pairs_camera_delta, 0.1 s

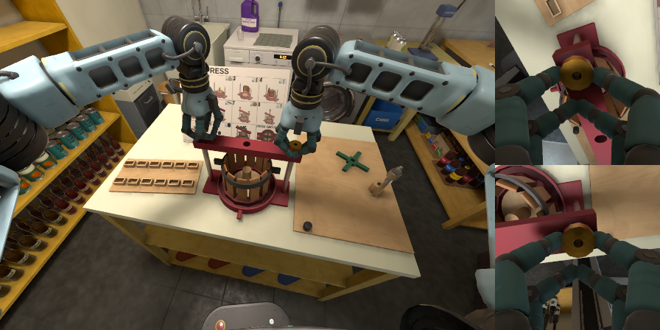R 117 -39 480, 2 65 76, 95 23 -22, 23, tips 19 -19 129, 19 21 131, -19 4 125, -19 -6 126. L -111 -84 516, 0 64 76, 49 -67 56, 23, tips 18 19 130, 19 -21 131, -19 -5 125, -19 5 126. Base. Head -4 50. Camera 1422, 0 -64 -77

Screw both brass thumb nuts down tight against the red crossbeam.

R: position x=-10 y=-7 z=+6 rotation rx=+0.5 ry=+24.7 rz=+29.5 grip=-14 thumb thumb_x=+0 thumb_y=+29 thumb_z=-15 index index_x=+0 index_y=-43 index_z=-28 middle middle_x=+0 middle_y=-25 middle_z=-18 ring ring_x=+0 ring_y=+26 ring_z=-18 | L: position x=-10 y=+6 z=-5 rotation rx=+0.0 ry=+24.7 rz=+29.5 grip=-15 thumb thumb_x=+0 thumb_y=-30 thumb_z=-17 index index_x=+0 index_y=+44 index_z=-29 middle middle_x=+0 middle_y=+26 middle_z=-18 ring ring_x=+0 ring_y=-26 ring_z=-19 | base forward=+0 left=+0 turn_left=+0.0
